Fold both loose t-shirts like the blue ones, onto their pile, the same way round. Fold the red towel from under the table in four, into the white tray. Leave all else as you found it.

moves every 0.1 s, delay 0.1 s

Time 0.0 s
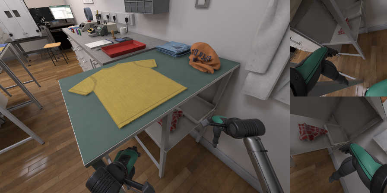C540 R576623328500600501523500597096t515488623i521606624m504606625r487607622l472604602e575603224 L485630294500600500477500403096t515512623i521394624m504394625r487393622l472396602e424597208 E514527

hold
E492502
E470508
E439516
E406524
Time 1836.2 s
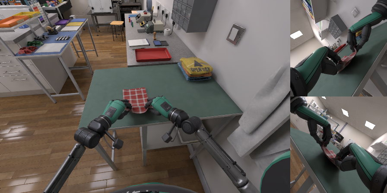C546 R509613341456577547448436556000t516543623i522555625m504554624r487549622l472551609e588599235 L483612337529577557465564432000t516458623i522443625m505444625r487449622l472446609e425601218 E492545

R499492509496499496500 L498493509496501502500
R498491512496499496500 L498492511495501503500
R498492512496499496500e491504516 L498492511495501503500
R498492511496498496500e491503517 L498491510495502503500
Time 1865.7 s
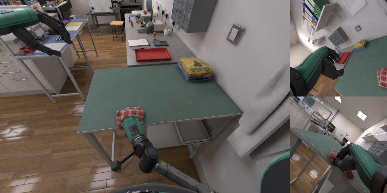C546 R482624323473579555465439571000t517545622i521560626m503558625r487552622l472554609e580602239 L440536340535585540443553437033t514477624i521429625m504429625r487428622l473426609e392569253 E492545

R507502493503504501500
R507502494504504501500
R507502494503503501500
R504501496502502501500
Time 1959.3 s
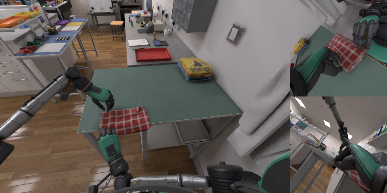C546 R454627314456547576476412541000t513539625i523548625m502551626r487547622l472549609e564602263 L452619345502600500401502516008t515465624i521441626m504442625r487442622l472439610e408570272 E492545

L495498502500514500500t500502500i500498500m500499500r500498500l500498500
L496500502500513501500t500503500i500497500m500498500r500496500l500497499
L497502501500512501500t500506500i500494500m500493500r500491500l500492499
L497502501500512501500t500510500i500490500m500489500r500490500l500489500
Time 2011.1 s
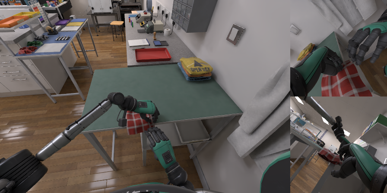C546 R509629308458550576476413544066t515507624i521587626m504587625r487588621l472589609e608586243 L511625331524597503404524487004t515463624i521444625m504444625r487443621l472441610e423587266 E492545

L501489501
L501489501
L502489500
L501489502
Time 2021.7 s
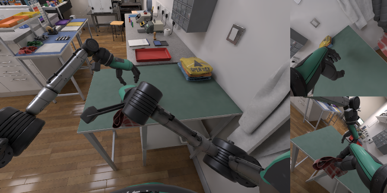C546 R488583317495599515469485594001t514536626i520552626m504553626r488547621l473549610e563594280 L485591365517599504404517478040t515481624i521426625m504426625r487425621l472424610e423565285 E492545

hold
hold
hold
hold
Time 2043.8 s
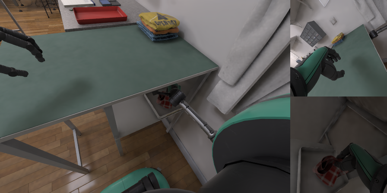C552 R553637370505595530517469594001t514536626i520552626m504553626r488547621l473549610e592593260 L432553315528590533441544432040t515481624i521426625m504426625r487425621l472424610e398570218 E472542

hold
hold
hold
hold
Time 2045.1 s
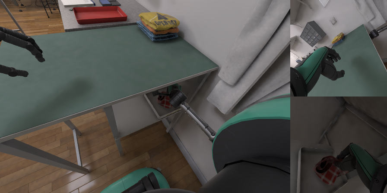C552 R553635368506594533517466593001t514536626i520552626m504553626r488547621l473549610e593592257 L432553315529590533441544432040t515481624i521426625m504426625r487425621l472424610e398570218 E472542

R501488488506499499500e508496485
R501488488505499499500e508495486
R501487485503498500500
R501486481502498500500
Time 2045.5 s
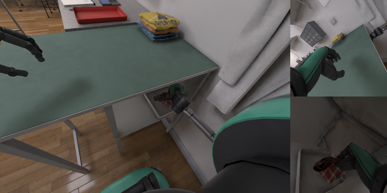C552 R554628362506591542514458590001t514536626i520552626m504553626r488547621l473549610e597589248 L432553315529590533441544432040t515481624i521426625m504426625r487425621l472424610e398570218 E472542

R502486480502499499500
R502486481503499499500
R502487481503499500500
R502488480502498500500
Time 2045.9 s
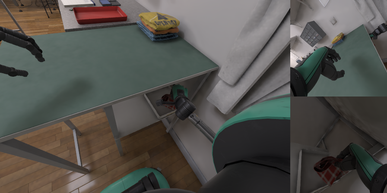C552 R554623355506589545512455589001t514536626i520552626m504554626r488547621l473549610e599587241 L432553315529590533441544432040t515481624i521426625m504426625r487425621l472424610e398570218 E472542

R503492476500498500500
R504497473498498500500e510483478
R505501471497498501500e511481478
R505501471496498501500
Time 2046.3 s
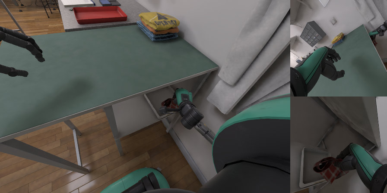C552 R555620344505589545509455589001t514536626i520552626m504554626r488547621l473549610e602582232 L432553315529590533441544432040t515481624i521426625m504426625r487425621l472424610e398570218 E472542

R505501471496498500500
R505502473497498500500
R504508479496497500500
R502514487494497500500
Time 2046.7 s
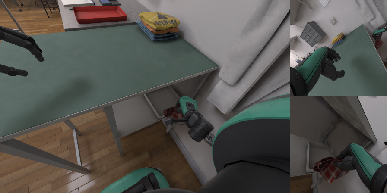C552 R558620331503591541506459591001t514536626i520552626m504554626r488547621l473549610e605573221 L432552315529590533441544432040t515481624i521426625m504426625r487425621l472424610e398570218 E472542

R501518492493498501500
R502519493492498501500
R501520496493498500500e508498512
R500522500494499500500e505503515
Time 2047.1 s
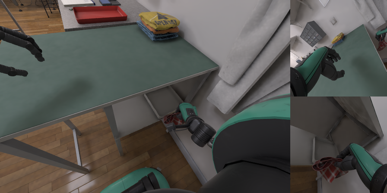C552 R558629326500595530503470595001t514536626i520552626m504553626r488547621l473549610e609570223 L432552315529590533441544432040t515481624i521426625m504426625r487425621l472424610e398570218 E472542

R500523502494500500500
R499524502493499500500
R499524502494499500500
R500521502494499500500
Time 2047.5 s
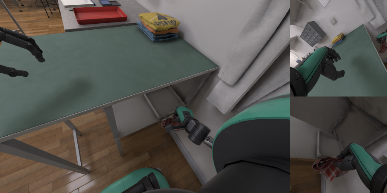C552 R558638327500597522502478597001t514536626i520552626m504553626r488547621l473549610e609572228 L432553315528590533441544432040t515481624i521426625m504426625r487425621l472424610e398570218 E472542

R500512501
R500504500
hold
hold
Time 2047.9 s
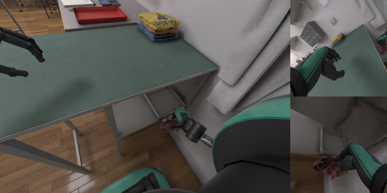C552 R558644327500599517501483599001t514536626i520552626m504553626r488547621l473549610e609574231 L432553315528590533441544432040t515481624i521426625m504426625r487425621l472424610e398570218 E472542

hold
hold
hold
hold
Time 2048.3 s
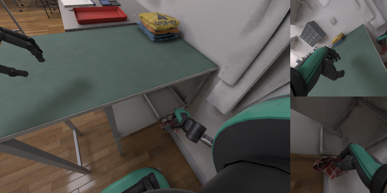C552 R558644327500599517501483599001t514536626i520552626m504553626r488547621l473549610e609574231 L432553315528590533441544432040t515481624i521426625m504426625r487425621l472424610e398570218 E472542

hold
hold
hold
hold
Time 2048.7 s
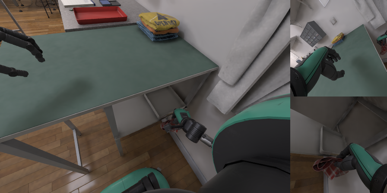C552 R558644327500599517501483599001t514536626i520552626m504553626r488547621l473549610e609574231 L432553315529590533441544432040t515481624i521426625m504426625r487425621l472424610e398570218 E472542

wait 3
R499501508499502500500
R498502515497503500500
R498503518496503500500e501508523
R499503518497503500500e500507523
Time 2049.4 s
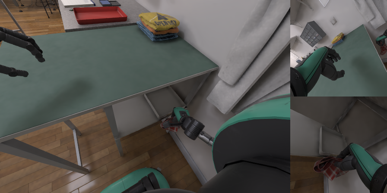C552 R557645330500599515503485599001t514536626i520552626m504553626r488547621l473549610e609576235 L432553315528590533441544432040t515481624i521426625m504426625r487425621l472424610e398570218 E472542

R499502518497503500500
R498502517497503500500
R498502517497503500500
R499503517497504500500
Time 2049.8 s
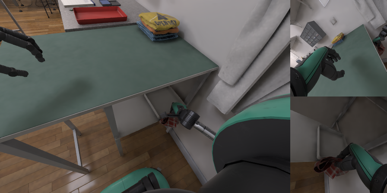C552 R557646338501599510508490599001t514536626i520552626m504553626r488547621l473549610e608580244 L432553315528590533441544432040t515481624i521426625m504426625r487425621l472424610e398570218 E472542

R499503518497504501500
R498502518497503501500
R499502517496501500500
R500503515496500500500
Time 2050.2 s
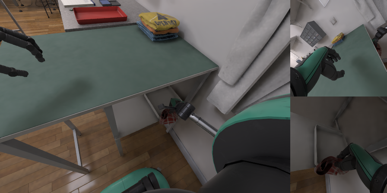C552 R556648345500600506513495599001t514536626i520552626m504553626r488547621l473549610e605583252 L432553315528590533441544432040t515481624i521426625m504426625r487425621l472424610e398570218 E472542

R500504515496500501500
R500504515496501501500
R501503516496500500500
R501503515496500500500
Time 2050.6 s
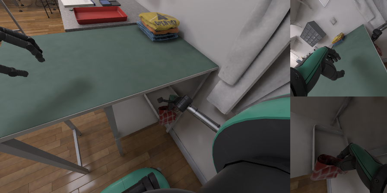C552 R556650353499600498514502599001t514536626i520552626m504553626r488547621l473549610e602585262 L432553315528590533441544432040t515481624i521426625m504426625r487425621l472424610e398570218 E472542

R500503515496500501500
R500504515496500501500
R500504516496500500500
R500503515497500500500
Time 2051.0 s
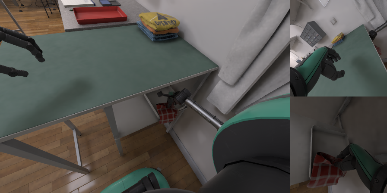C552 R556652359498600492513508599001t514536626i520552626m504553626r488547621l473549610e599586269 L432553315528590533441544432040t515481624i521426625m504426625r487425621l472424610e398570218 E472542

R500501509
hold
hold
hold
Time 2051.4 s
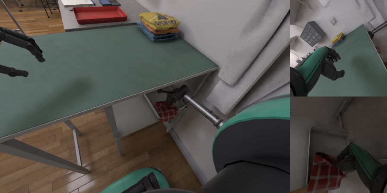C552 R556652362498599490513510599001t514536626i520552626m504553626r488547621l473549610e598586271 L432553315528590533441544432040t515481624i521426625m504426625r487425621l472424610e398570218 E472542

hold
hold
hold
hold
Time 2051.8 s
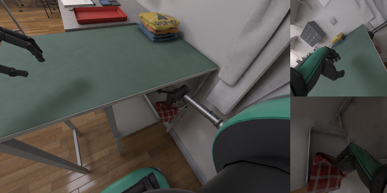C552 R556652362498599490513510599001t514536626i520552626m504553626r488547621l473549610e598586271 L432553315529590533441544432040t515481624i521426625m504426625r487425621l472424610e398570218 E472542

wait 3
R500501506499499500500
R500503511498499500500
R500503514498499500500
R500503513499498500500
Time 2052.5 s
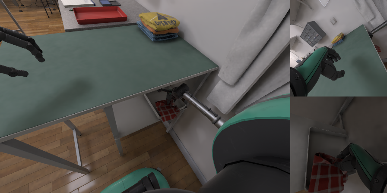C552 R556653365499599488512512599001t514536626i520552626m504553626r488547621l473549610e597586273 L432553315528590533441544432040t515481624i521426625m504426625r487425621l472424610e398570218 E472542

R500503513499498500500
R500503513499498500500
R499503513499498501500
R499503513499498501500
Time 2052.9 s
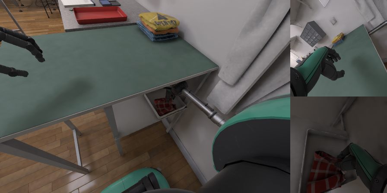C552 R556655371499599486509514599001t514536626i520552626m504553626r488547621l473549610e593586279 L432553315528590533441544432040t515481624i521426625m504426625r487425621l472424610e398570218 E472542

R499503513499499500500
R500504513499499500500
R499504513499498500500
R498503513499497500500
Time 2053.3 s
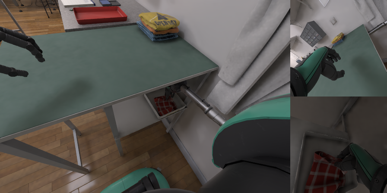C552 R555657377498599484506516598001t514536626i520552626m504553626r488547621l473549610e590586284 L432553315528590533441544432040t515481624i521426625m504426625r487425621l472424610e398570218 E472542

R499503513500497500500
R499504512500497500500
R499505512500497500500
R499504513499497500500
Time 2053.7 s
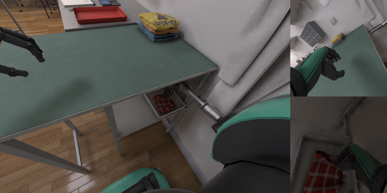C552 R555659383499599483501517599001t514536626i520552626m504553626r488547621l473549610e584585290 L432553315528590533441544432040t515481624i521426625m504426625r487425621l472424610e398570218 E472542

R498504513499497500500
R498504512500498500500
R499502507
R500500502
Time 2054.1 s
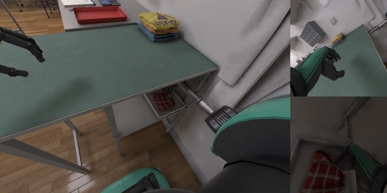C552 R554660388500598482498518598001t514536626i520552626m504553626r488547621l473549610e580584294 L432553315528590533441544432040t515481624i521426625m504426625r487425621l472424610e398570218 E472542

hold
hold
R501502499
R501503498501499500500
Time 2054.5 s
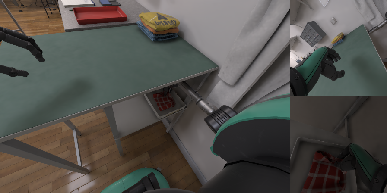C552 R554660388500598482498517598001t514536626i520552626m504553626r488547621l473549610e579584295 L432553315528590533441544432040t515481624i521426625m504426625r487425621l472424610e398570218 E472542

R500502499505499500500t504527489i500488495m500494496r500501500l499502500
R500500501509500500500t502515495i501495498m500497498r499504500l499505500
R500499501511500500500t501500498i501506499m500505499r499513501l499510500
R500498502512500500500t501503499i501502500m500500499r500507501l500505500
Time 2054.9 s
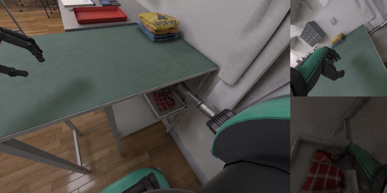C552 R554661388500600491498509600002t514537625i521554626m504555626r488550621l472552610e581585292 L432553315529590533441544432040t515481624i521426625m504426625r487425621l472424610e398570218 E472542

R500498502512500501500t501497499i500508499m500505499r500509500l500508500e508504488
R499499502511500501500t501498500i500504499m500502500r500503500l501504500
R500499501510500500500t501491499i500508498m500508500r500507500l500509500
R500499501509500500500t500490500i500508500m500509501r500509500l500509500
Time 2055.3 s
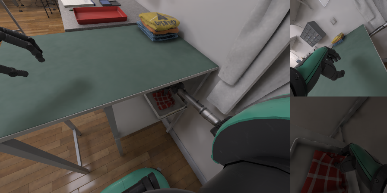C552 R554661390499600509498491600009t515535624i521560625m504559625r487560622l472561610e584587286 L432553315529590533441544432040t515481624i521426625m504426625r487425621l472424610e398570218 E472542

R500499500506500500500t500492500m500507500
R500499500r500504500
hold
hold
hold
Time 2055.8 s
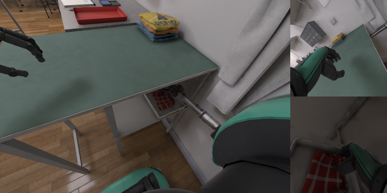C552 R554660390500599516498484599026t515526624i521568625m504567625r487568622l472569610e584589283 L432553315529590533441544432040t515481624i521426625m504426625r487425621l472424610e398570218 E472542

hold
R500497500503500500500t500499500i500501500m500501500r500501500l500502500
R500494501505500500500
R499493501506500500500
R499493502507500501500t500499500i500501500m500502500r500501500
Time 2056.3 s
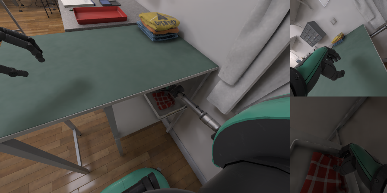C552 R554659391500598520498480598028t515525624i521568625m504568625r487569622l472571610e584590282 L432553315529590533441544432040t515481624i521426625m504426625r487425621l472424610e398570218 E472542

R500492503506500501500
R500489503504500500500m500501500
R500489503504500500500
R500488502504500500500t500497500i500502500m500502500r500502500l500503500
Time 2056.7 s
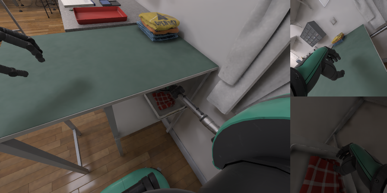C552 R554654392499596528498472596029t515525624i521569625m504570625r487569622l472571610e584591279 L432553315529590533441544432040t515481624i521426625m504426625r487425621l472424610e398570218 E472542

R499484494503500500500
R500481485502500500500r500502500
R500480481502500500500
R500480480502500500500t500497500i500503500m500503500r500503500l501503500e516498481
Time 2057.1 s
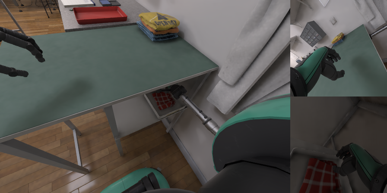C552 R554647389499595532498467595034t515522624i521571625m504571625r487572622l472574610e587592274 L432553315529590533441544432040t515481624i521426625m504426625r487425621l472424610e398570218 E472542

R498484474502500500500r500503500e514499476
R496487467501501500500e510501470
R496488464501501500500
R496489464501501500500
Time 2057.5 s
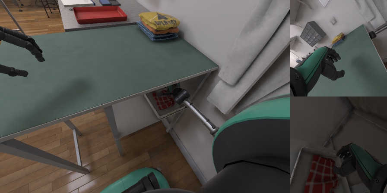C552 R553640376499594535499465594039t515520624i521574625m504574625r487575622l473576610e593591263 L432553315529590533441544432040t515481624i521426625m504426625r487425621l472424610e398570218 E472542

R496490464501501500500
R496489465501501500500
R496489465501501500500
R496490467501501500500
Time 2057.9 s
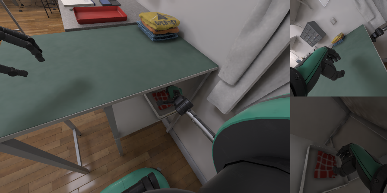C552 R552635361500593537500463593039t515520624i521574625m504574625r487575622l473577610e595591248 L432553315529590533441544432040t515481624i521426625m504426625r487425621l472424610e398570218 E472542

R497494479500501500500
hold
hold
hold
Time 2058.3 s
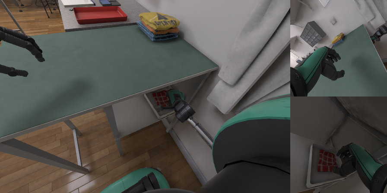C552 R551633353500593537501463593039t515520624i521574625m504574625r487575622l473577610e594590239 L432553315529590533441544432040t515481624i521426625m504426625r487425621l472424610e398570218 E472542

hold
hold
R492498487501498500500t500495500i500505500m500505500r500505500l500505500e501497491
R484498475501497500500e499496481
R481497470501497500500
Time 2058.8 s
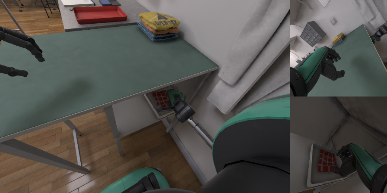C552 R549633351500593538500462593041t515519624i521575625m504575625r487576622l473578610e594590238 L432553315528590533441544432040t515481624i521426625m504426625r487425621l472424610e398570218 E472542

R481497470501497500500
R482497471501496500500
R482498471501496500500
R481497471501496500500
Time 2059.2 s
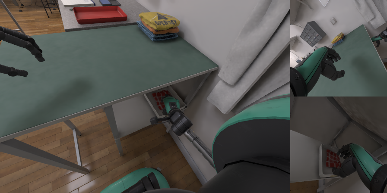C552 R541632338498592539496461592049t515515624i521579625m504579625r487579622l473581610e592588227 L432552315529590533441544432040t515481624i521426625m504426625r487425621l472424610e398570218 E472542

R482497473501497501500
R490498484
R497500495500499500500
hold
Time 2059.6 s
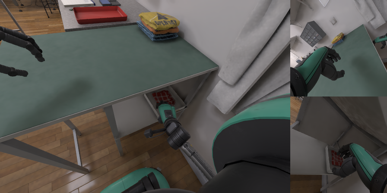C552 R534630328496591541492459591049t515515624i521579625m504579625r487579622l473581610e588585218 L432552315529590533441544432040t515481624i521426625m504426625r487425621l472424610e398570219 E472542

hold
R493498490500498500500t500497500i500503500m500502500r500502500l500503500e510494502
R486497480501497500500t500492500i500508500m500508500r500508500l500508499e511491497
R484497476501496500500t500490500i500510500m500510500r500510500l500509499e503491489
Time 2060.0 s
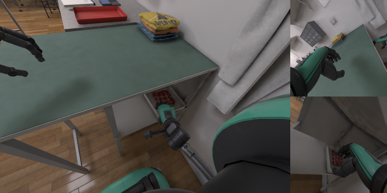C552 R533631326495591540490459591050t515514624i521579625m504580625r487580622l473582610e590584218 L432553315529590533441544432040t515481624i521426625m504426625r487425621l472424610e398570218 E472542

R484498476501496501500e503491490
R483497477501496501500e506491494 L500499500
R483497477501496500500e503492492
R484497477501496500500e498492488
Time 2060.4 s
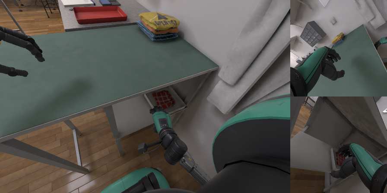C552 R525629316493591542485458589069t515505624i521589625m504589625r487589622l473591608e592580214 L432552315529590533441544432040t515481624i521426625m504426625r487425621l472424610e398570218 E472542

R485497478501496500500e501492491
R490498486e504496499
hold
hold
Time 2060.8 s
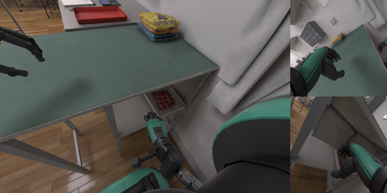C552 R519628307491590543481456588070t515504624i521589625m504589625r487590622l473591609e592577211 L432552315529590533441544432040t515481624i521426625m504426625r487425621l472424610e398570219 E472542

hold
R508501509499502500500t500505500i500497500m500497500r500498500l500497501
R515502518498505500500t500511500i500491500m500492500r500492500l500492501
R518503521498506500500t500507500i500488500m500488500r500488500l500489500
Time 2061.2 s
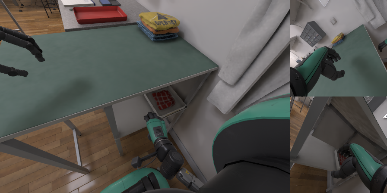C552 R521628309491590542482457588068t515505624i521589625m504589625r487589622l473591609e593578212 L432552315529590533441544432040t515481624i521426625m504426625r487425621l472424610e398570219 E472542

R518503521498505500500t500505500i500495500m500495500r500494500l500497500
R518502521498506500500t500504500i500496500m500495500r500495500l500497499
R518502521498506499500
R518502521498506499500t500501500m500499500l500497500e504507516
